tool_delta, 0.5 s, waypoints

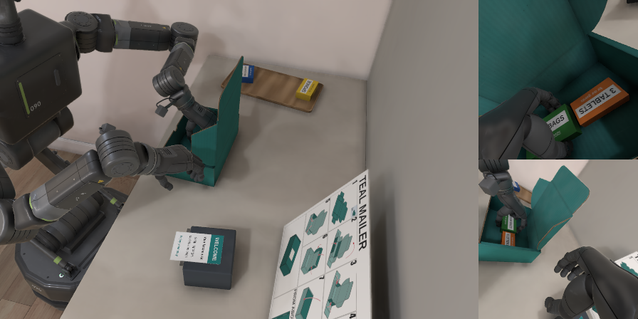R -114 714 638, 13 99 11, 77 -17 62, 45, tips 15 17 124, 21 77 126, 4 76 125, -13 77 122, -28 80 109. L -79 856 916, 0 100 0, -96 0 28, 52, tips 16 -12 124, 24 -79 126, 7 -80 125, -11 -43 56, -22 -41 51. Base. Camera 1674, 3 71 70, 100 -4 0

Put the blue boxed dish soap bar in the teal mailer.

R500500500t500500500i500501500m500500500r500500500l500500500 L500500501500500500519t500510500i500490500m500489500r500502506l501502505 B500500500
